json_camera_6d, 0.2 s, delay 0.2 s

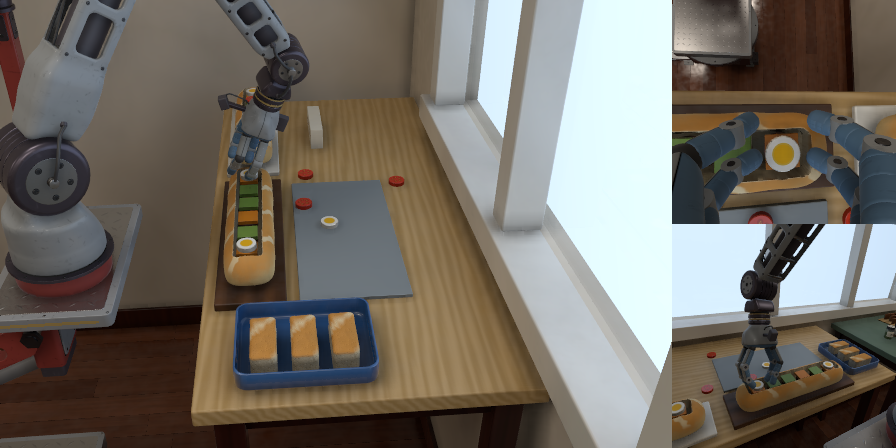R -195 -127 1459, -40 72 56, -9 -65 76, 40, tips 18 -28 147, 18 28 147, -18 28 147, -18 -28 146. Base. Camera 779, 0 -84 -54
{"arm": {"position": [-0.195, -0.127, 1.459], "rotation": [-0.910, -0.254, -0.328, -0.092, -0.647, 0.757], "gripper": 0.040, "thumb": [0.018, -0.028, 0.147], "index": [0.018, 0.028, 0.147], "middle": [-0.018, 0.028, 0.147], "ring": [-0.018, -0.028, 0.146]}, "base": [0.000, 0.000, 0.000]}

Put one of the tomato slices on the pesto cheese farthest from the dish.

{"arm": {"position": [-0.169, -0.154, 1.477], "rotation": [-0.878, -0.190, -0.438, -0.245, -0.609, 0.754], "gripper": 0.040, "thumb": [0.018, -0.028, 0.147], "index": [0.018, 0.028, 0.147], "middle": [-0.018, 0.028, 0.147], "ring": [-0.018, -0.028, 0.146]}, "base": [0.000, 0.000, 0.000]}
